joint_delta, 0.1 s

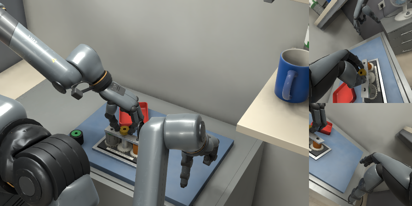R joints -13 31 6 141 25 -89 21, 435 -335 120, 0 0 -100, 100 -6 0, 96, tips 17 -13 122, 29 106 123, 6 107 125, -13 40 67. L joints 101 43 -109 113 72 -22 34, 496 -95 109, 0 0 -100, -35 94 0, 21, tips 17 -29 123, 25 -67 125, 6 -66 125, -14 -43 56. Torso joints 634. Camera -315 -601 885, 72 37 -59, 46 -89 1

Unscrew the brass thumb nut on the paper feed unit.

R501500500500500499500500t500500500r500500500 L415515563532285360770485t501489497i500506498m500504498r500501500
